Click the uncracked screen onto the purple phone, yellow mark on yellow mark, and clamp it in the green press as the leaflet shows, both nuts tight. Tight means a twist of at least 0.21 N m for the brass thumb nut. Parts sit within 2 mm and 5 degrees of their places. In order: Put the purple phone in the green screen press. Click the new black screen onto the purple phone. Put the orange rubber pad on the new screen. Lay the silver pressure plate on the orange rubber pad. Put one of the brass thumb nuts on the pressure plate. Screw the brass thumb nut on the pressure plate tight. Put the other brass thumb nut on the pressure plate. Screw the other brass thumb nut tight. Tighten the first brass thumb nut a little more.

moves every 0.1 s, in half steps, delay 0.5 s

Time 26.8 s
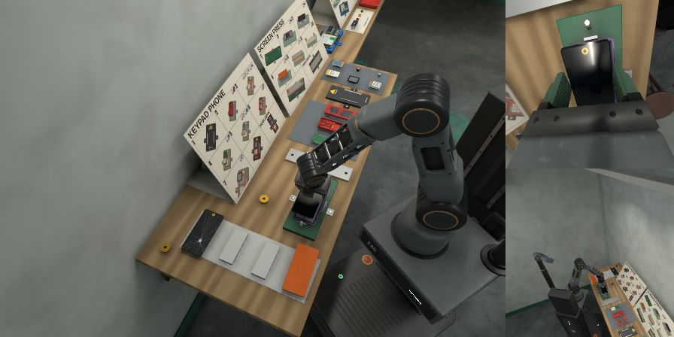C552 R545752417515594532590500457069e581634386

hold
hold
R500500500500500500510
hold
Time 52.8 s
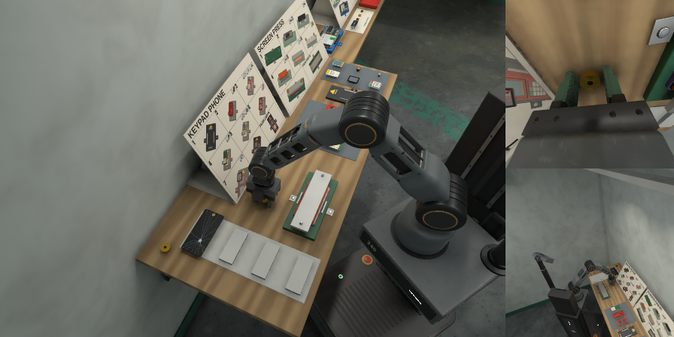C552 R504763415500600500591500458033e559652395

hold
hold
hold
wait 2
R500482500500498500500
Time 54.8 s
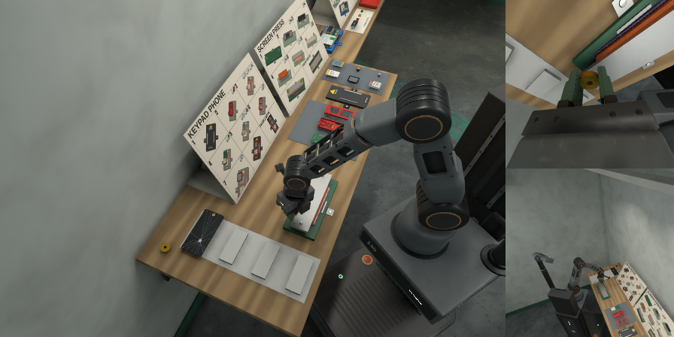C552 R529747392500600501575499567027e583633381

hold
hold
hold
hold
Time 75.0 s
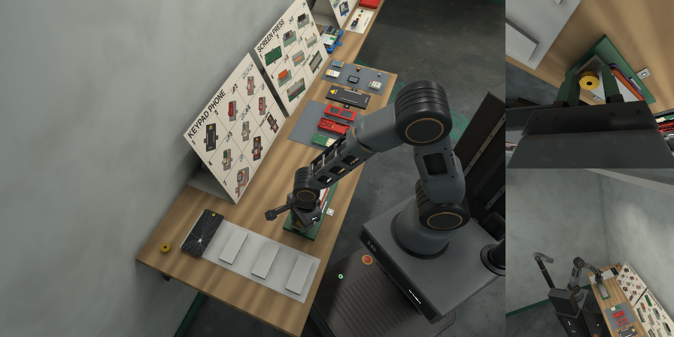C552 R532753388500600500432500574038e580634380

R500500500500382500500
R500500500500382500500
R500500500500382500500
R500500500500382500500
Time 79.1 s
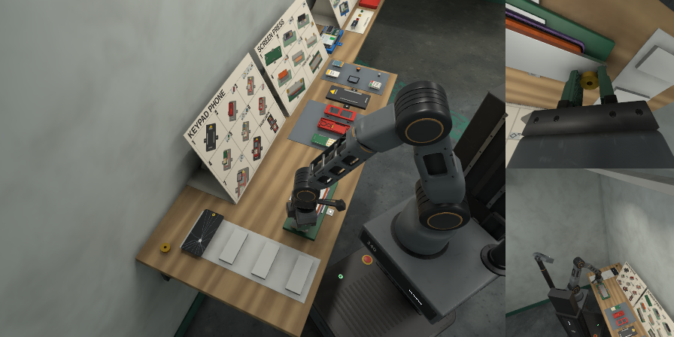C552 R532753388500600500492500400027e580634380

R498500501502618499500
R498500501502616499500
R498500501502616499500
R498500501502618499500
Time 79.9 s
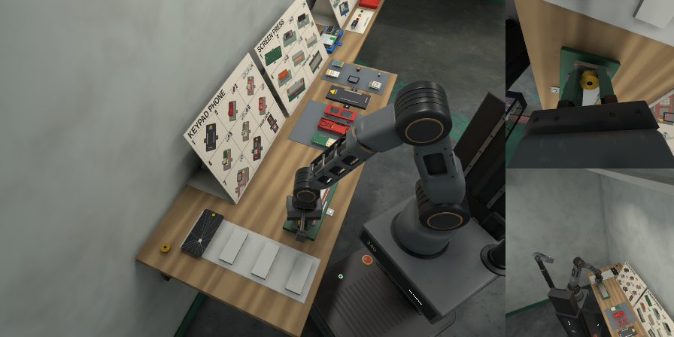C552 R532753388500600500400500509027e580634380

R500500500500610500511
R500500500500570500500
R500500500500528500500
hold
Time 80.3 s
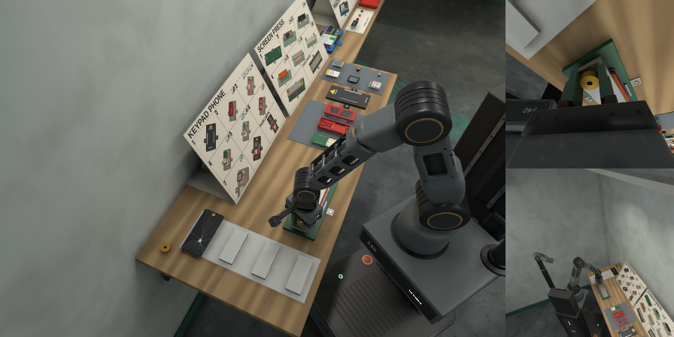C552 R532753388500600500449500586027e580634380

hold
hold
R500500500500450500500
R500500500500400500500
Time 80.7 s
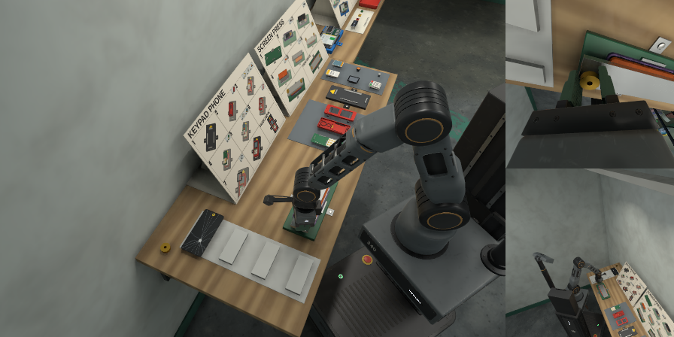C552 R532753388500600500500500600038e580634380

R500500500500376500500
R500500500500376500500
R500500500500376500500
R500500500500376500500
R500500500500374500500
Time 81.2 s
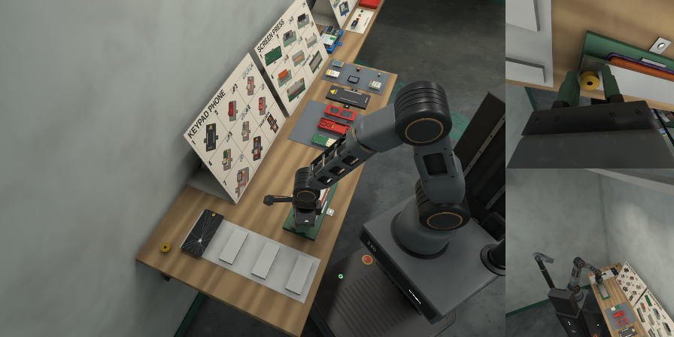C552 R532753388500600500477500597038e580634380

R500500500500374500500
R500500500500376500500
R500500500500376500500
R500500500500376500500
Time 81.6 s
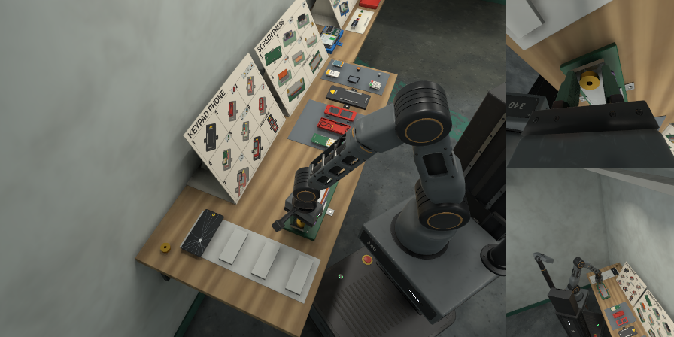C552 R532753388500600500415500553038e580634380

R500500500500376500500
R500500500500376500500
R500500500500384500482
R500500500502426499500
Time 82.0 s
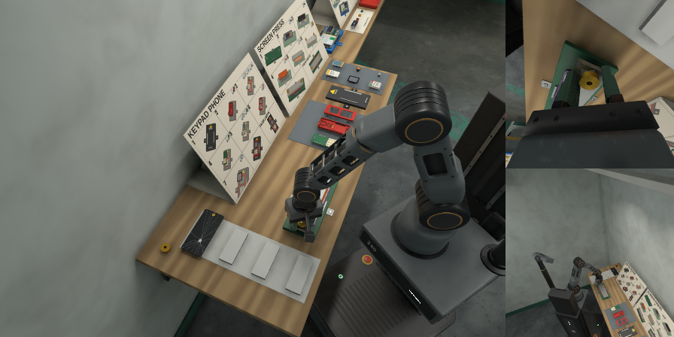C552 R532753388500600500410500456038e580634380

R500500500502470499500
hold
hold
hold
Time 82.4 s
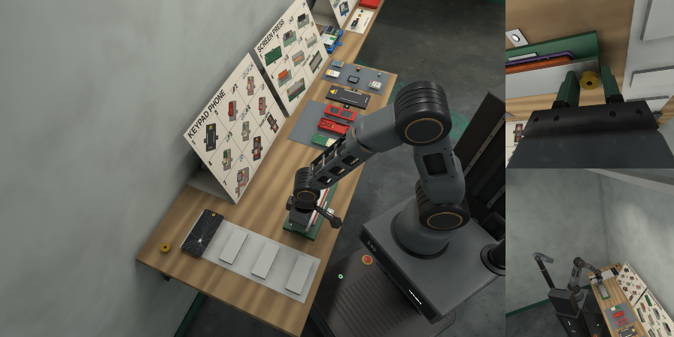C552 R532753388500600500478500402038e580634380

hold
R500498500500502500490
hold
R500498500500500500500
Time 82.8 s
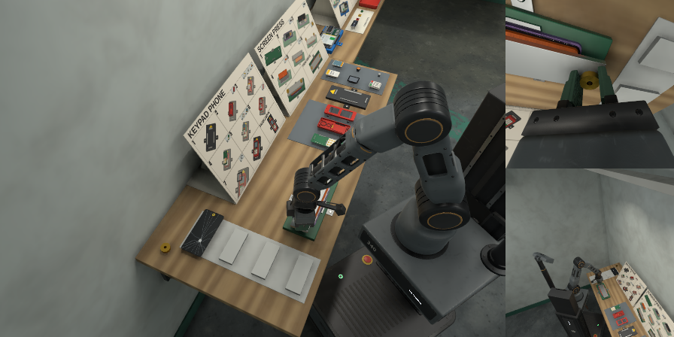C552 R532753388500600500501500400027e580634380

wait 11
R500498500500544500500
R500498500500590500500
R500498500500612500500
R500498500500612500500
R500498500500612500500
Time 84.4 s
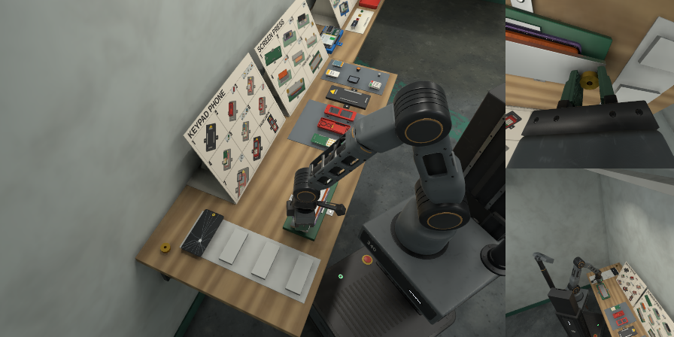C552 R532753388500600500500500400027e580634380

R500498500500612500500
R500498500500612500500
R500498500500612500500
R500498500500612500500
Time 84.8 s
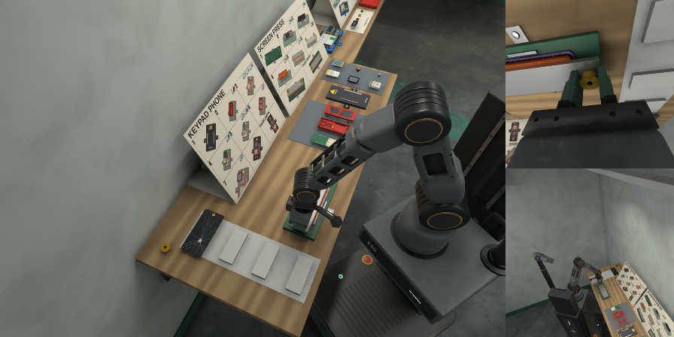C552 R532753388500600500443500418027e580634380

R499498498500612500500
R497498499500612500500
R497498499500612500500
R497498499502612499500
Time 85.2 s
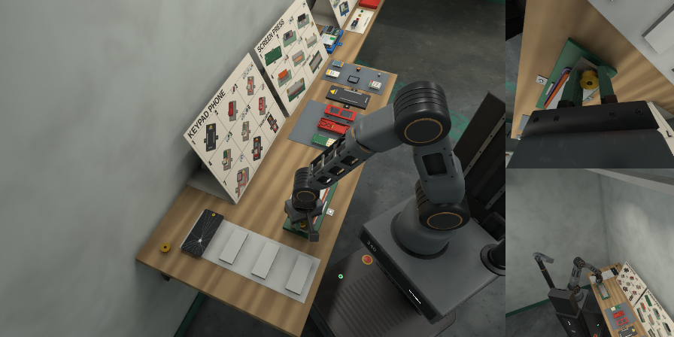C552 R532753388500600500401500484027e580634381

R498498501502606499511
R498498501500568500500
R498498501501526502500
hold
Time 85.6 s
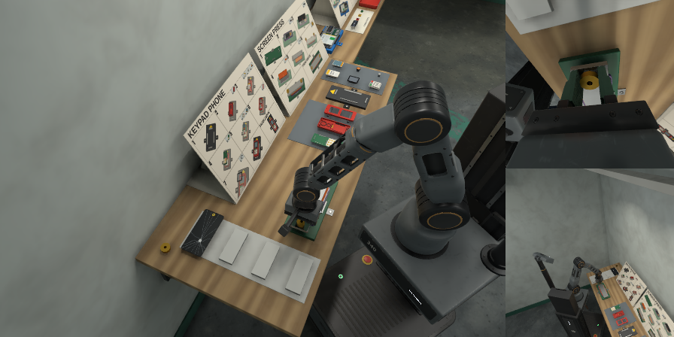C552 R532753388500600500421500561027e580634381

R497498499500500500500
hold
hold
hold
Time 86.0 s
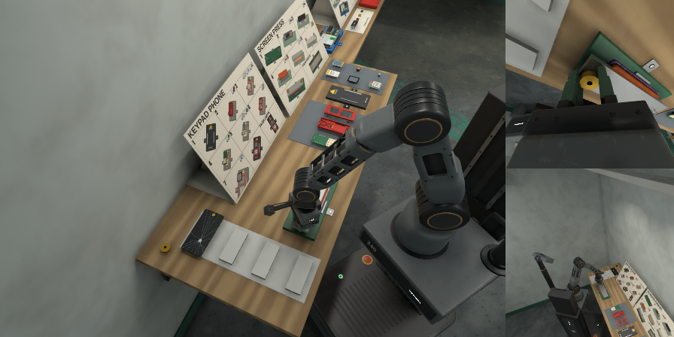C552 R532753388500600500469500595027e580634380

hold
hold
hold
hold
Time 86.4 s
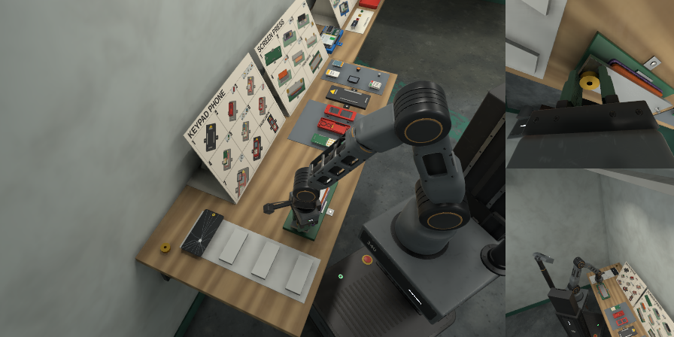C552 R532753388500600500470500595038e580634380

hold
R503502501
hold
R500500500
hold
R500496500500500500510
R500484500
R493470499
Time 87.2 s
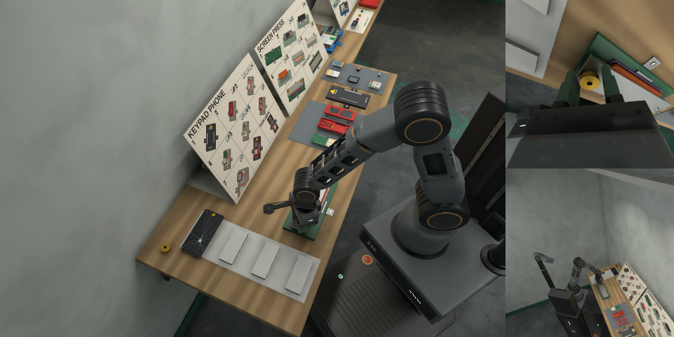C552 R532753388500600500469500595038e580634381

R460462494498498508500
R424464488492498515500
R397476484490498519500
R387488483491496521500
R384496482490496523500
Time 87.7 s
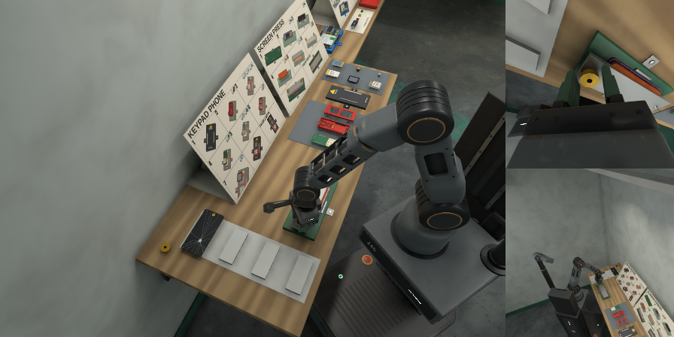C552 R531750388500600500469500595038e582633380

R386500481490496523500
R384504482491496525500
R384506482491496525500
R384508482491496525500
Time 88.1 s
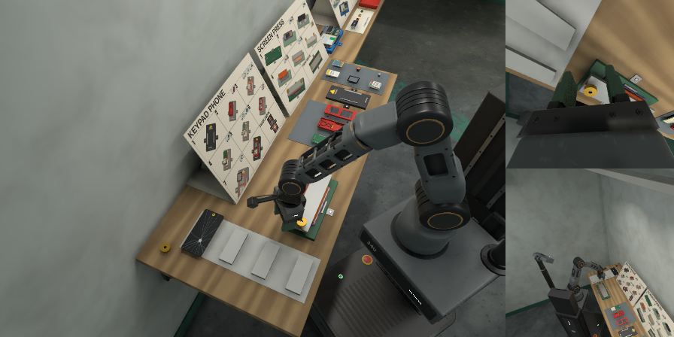C552 R515745386490599495468502595048e580634380

R384508482491496525500
R384510482491496525500
R384510482493496524500
R384512482493496524500
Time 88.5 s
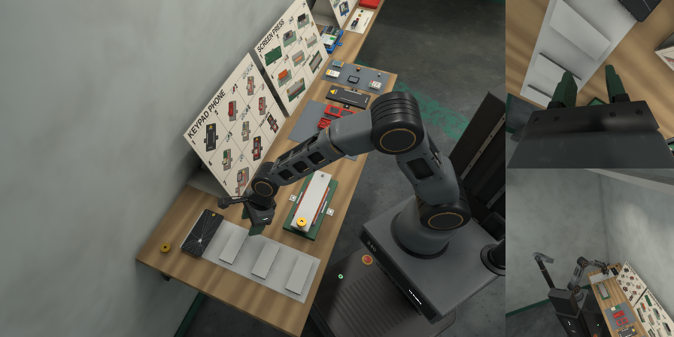C552 R489745381472595487464503593048e566642381

R386514481490498523500
R387518483490498523500
R388518485493498524500
R398520486494498523500
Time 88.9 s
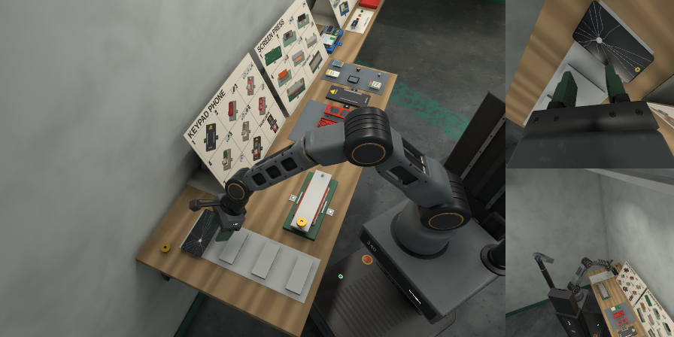C552 R465747377457588480461502592048e555654381

R412520488493498522500
R438520490494498514500
R462518493496498509500
R483512498498500505500
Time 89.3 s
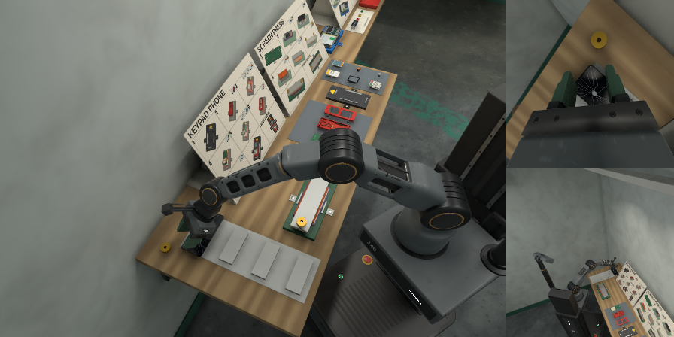C552 R444749374446580474459502591048e546666381

hold
hold
hold
hold
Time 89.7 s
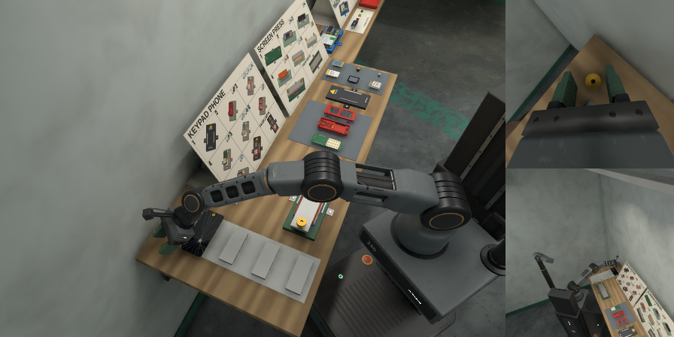C552 R428753372437572470457501590048e538685381

hold
hold
R504502500500500500494
R508506502
R506514503
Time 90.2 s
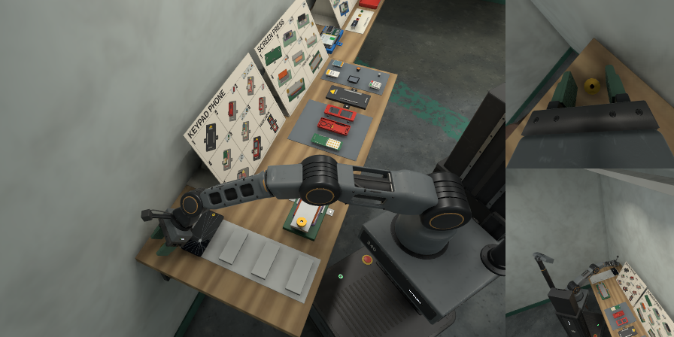C552 R427754372436571470457500590048e537689381

R503522501
R502522499
R500516500
R500510500
R500508500
hold
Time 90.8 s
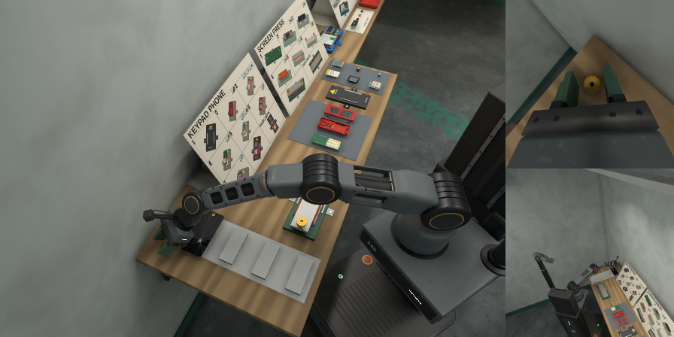C552 R428756372436571470457500590042e537689381

R500502500
R500502500500500500479
hold
hold
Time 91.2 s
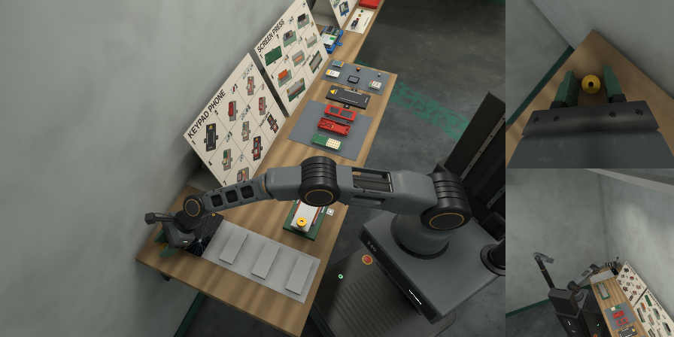C552 R428760372436571470457500590042e537690381

hold
hold
hold
hold
hold
